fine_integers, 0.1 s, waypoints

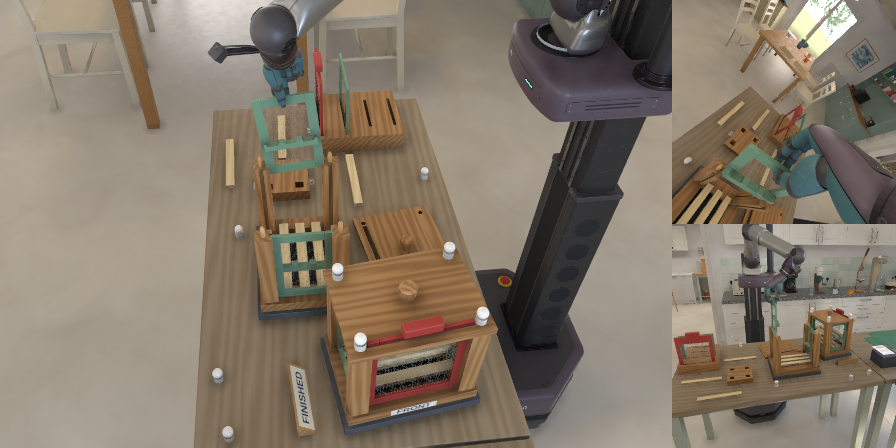R 645 51 1223, -11 -1 -99, 3 -100 1, 2, tips 15 37 124, 24 54 126, 6 54 126, -10 43 56, -22 42 51. Base. Camera 643 1077 1915, -7 -69 -72, -99 10 0
64549,5091,122256,31276,472,-1753,222,1517,3718,12427,2432,5446,12556,569,5434,12577,-983,4316,5580,-2222,4163,5075,0,0,0

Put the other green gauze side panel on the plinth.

63236,5530,120650,31091,454,-691,0,1623,5115,11943,2244,4691,12269,576,4771,12180,-995,4256,5708,-2195,4164,5064,-51,-88,-3
